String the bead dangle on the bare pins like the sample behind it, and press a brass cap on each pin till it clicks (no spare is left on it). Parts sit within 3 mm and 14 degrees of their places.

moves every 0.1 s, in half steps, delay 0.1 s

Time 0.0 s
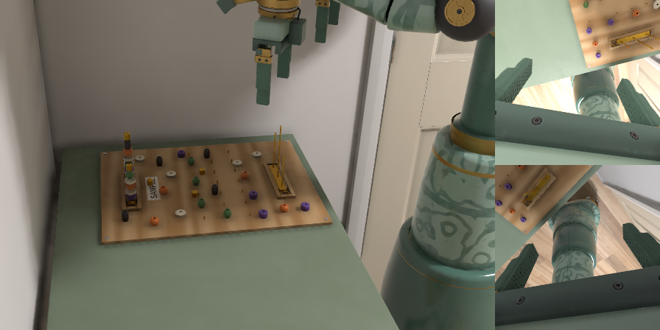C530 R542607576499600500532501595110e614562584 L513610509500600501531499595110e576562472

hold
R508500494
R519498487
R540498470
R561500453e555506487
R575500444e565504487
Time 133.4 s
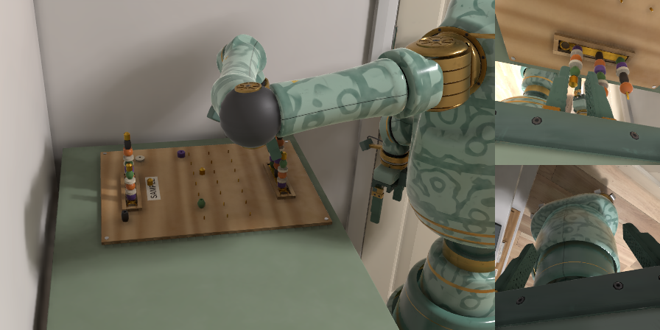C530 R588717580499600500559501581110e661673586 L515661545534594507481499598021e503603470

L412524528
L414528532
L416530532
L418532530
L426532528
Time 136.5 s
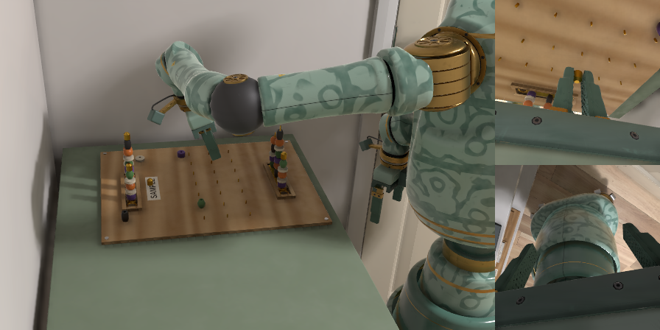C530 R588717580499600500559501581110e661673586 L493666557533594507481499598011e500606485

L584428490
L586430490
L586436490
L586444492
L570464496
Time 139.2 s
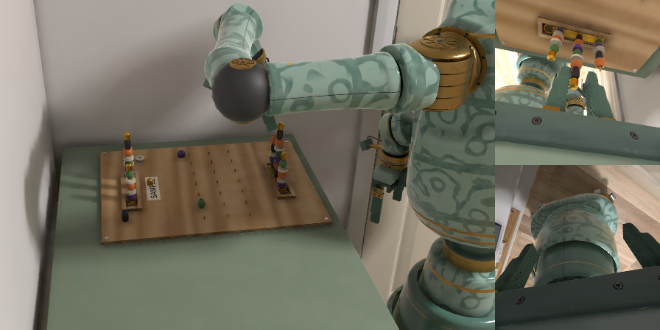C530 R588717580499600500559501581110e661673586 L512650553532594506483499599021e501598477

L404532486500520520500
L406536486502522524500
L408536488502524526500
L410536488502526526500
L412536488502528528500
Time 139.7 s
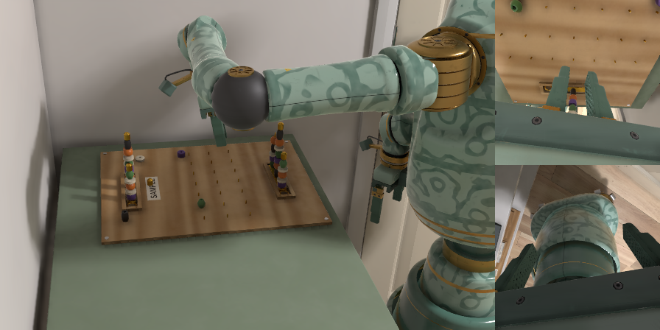C530 R588717580499600500559501581110e661673586 L487660549514599503505496600021e501602479

L414536488502526528500
L412538488502526528500
L410540488500526526500
L410540488500522524500
L422534488502518518500
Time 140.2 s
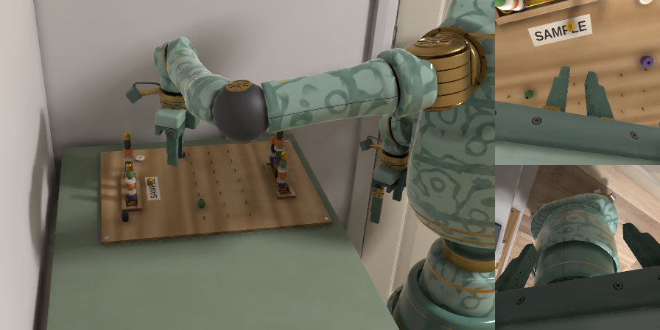C530 R588717580499600500559501581110e661673586 L463670546492600503528499596021e501609481

L444524492502512512500
L468514494502506508500
L488506500
hold
hold
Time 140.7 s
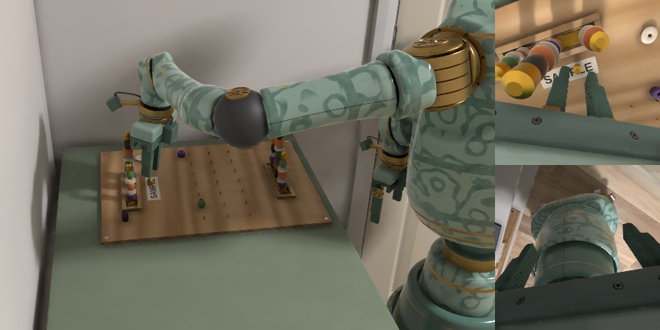C530 R588717580499600500559501581110e661673586 L455674545487599505533500594021e501611482

hold
hold
L500514500
L500530500
L500532500
L500524500
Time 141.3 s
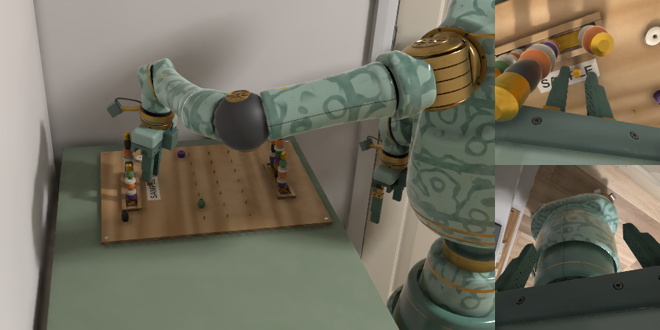C530 R588717580499600500559501581110e661673586 L455679545487599505533499594021e502613483

L502512498
L502504498
hold
hold
L500498500498500500479
hold
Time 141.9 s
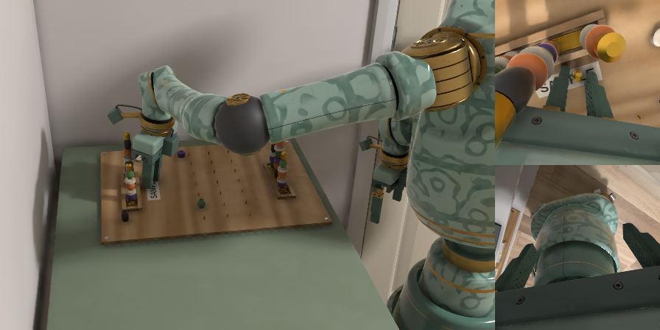C530 R588717580499600500559501581110e661673586 L455681545487599505533500594021e502614483

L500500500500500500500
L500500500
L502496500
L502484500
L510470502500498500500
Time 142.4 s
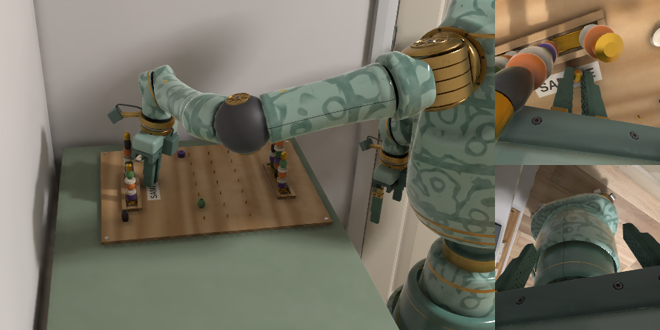C530 R588717580499600500559501581110e661673586 L455680545487599505533500594011e502614483

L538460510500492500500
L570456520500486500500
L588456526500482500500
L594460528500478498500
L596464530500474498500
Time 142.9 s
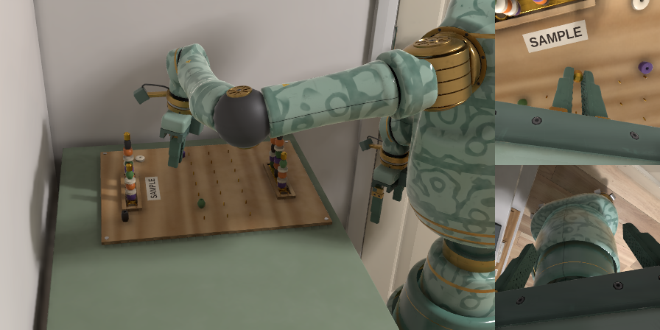C530 R588717580499600500559501581110e661673586 L472669550486599503520500598012e501608479

L598466530500472498500
L598466530500470498500
L598466532500470498500
L598470532498474498500
L598472530498476500500
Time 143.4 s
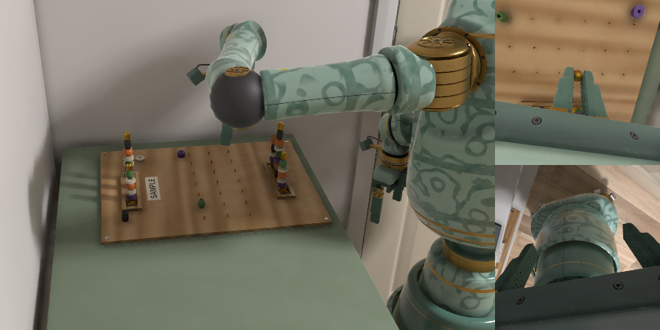C530 R588717580499600500559501581110e661673586 L498660558486599499495500600011e499602486

L598476530500478500500
L592480528500482498500
L570490520500490498500
L546498512
L524500506
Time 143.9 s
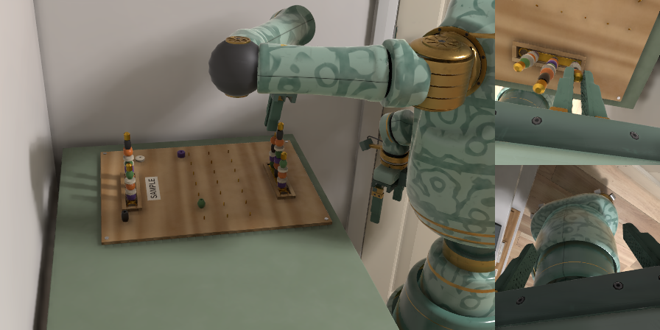C530 R588717580499600500559501581110e661673586 L518656564486599497482500598011e498596498

hold
hold
hold
L500504500
L500510500
L500516500
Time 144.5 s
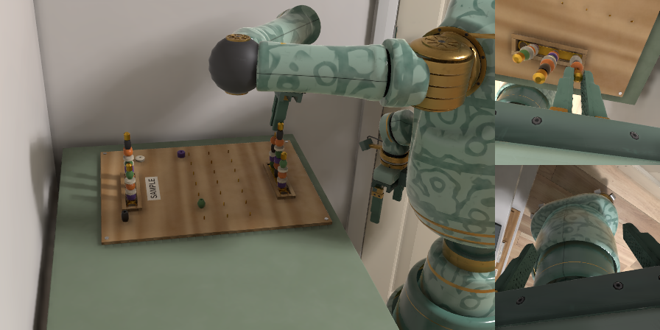C530 R588717580499600500559501581110e661673586 L519657564486599497482500598011e498597499

L502516500
L502510500
hold
L500500500
hold
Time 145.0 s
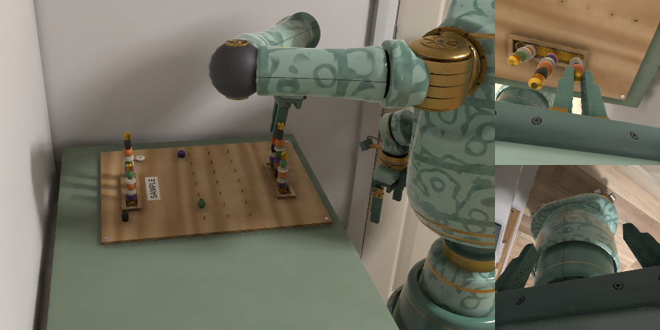C530 R588717580499600500559501581110e661673586 L520660564487599497482500598011e499598499

L500500500500500500510
L500498500500500500508
hold
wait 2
L500494500500500498500
L500486500502500494500
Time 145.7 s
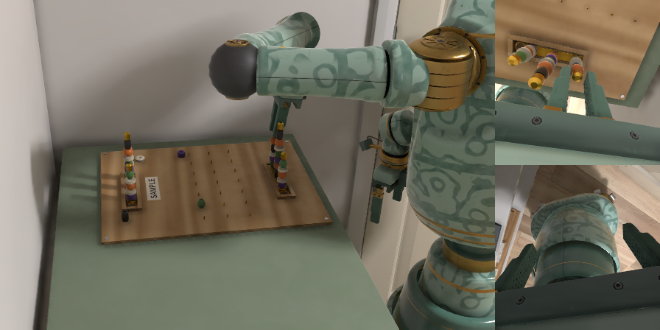C530 R588717580499600500559501581110e661673586 L519660564487599497482500598019e498598499

L502482500502500488500
L502484498504500482500
L500486500504500484500
L500490500502500488500
hold
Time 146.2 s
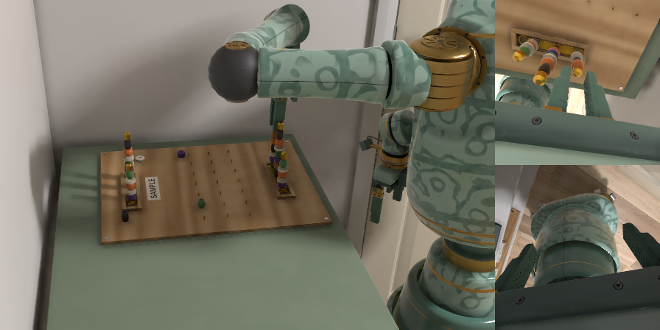C530 R588717580499600500559501581110e661673586 L519656564499600500482500598019e498598495

L502498500
hold
hold
L500498500500500500481
hold
hold
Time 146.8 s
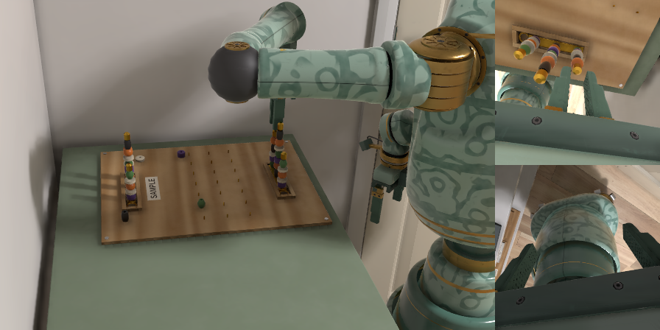C530 R588717580499600500559501581110e661673586 L519655564500600500482500598000e498597495

hold
L500502498
L500508498
L500514500
L500518500
L502518500
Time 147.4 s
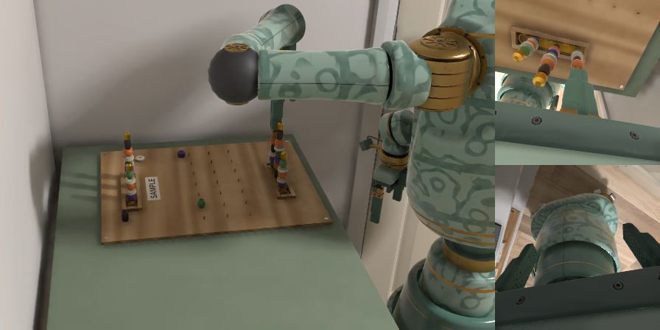C530 R588717580499600500559501581110e661673586 L519657564500600500482500598000e498599495

L502524498
L500526498
L500526498
hold
hold
L500508498
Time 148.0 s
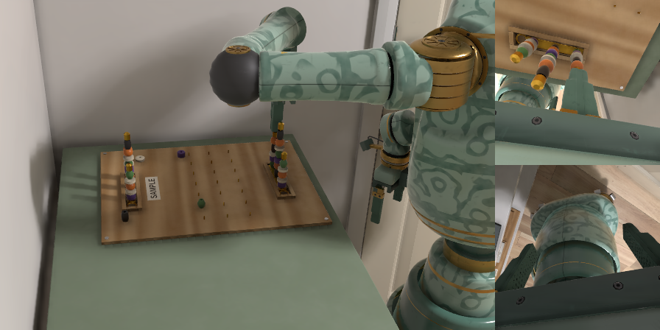C530 R589717580499600500559501581110e661673586 L519658564500600500482500598000e499599495

L500492498
L500478498
L504464492
L508454474
L510452456
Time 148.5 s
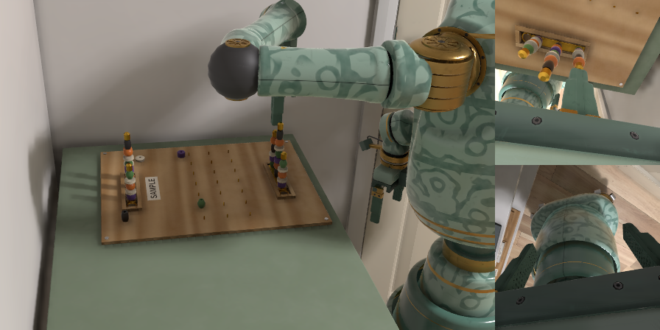C530 R588717580499600500559501581110e661673585 L520651561500600500482500598000e499594492

L508468454
L508492466
L504510482
L502518494
L502520500
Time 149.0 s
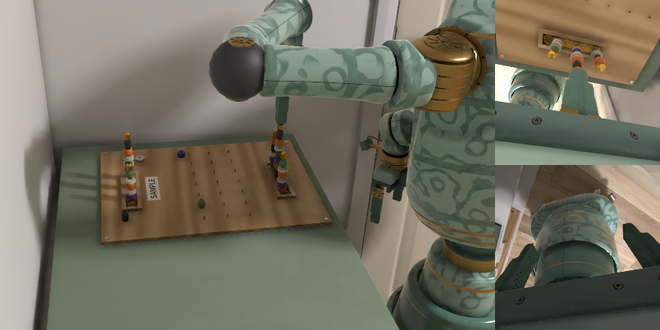C530 R588717580499600500559501581110e661673586 L521648554500600500482500598000e499592485

L500526500
L500526500
hold
hold
L498510498
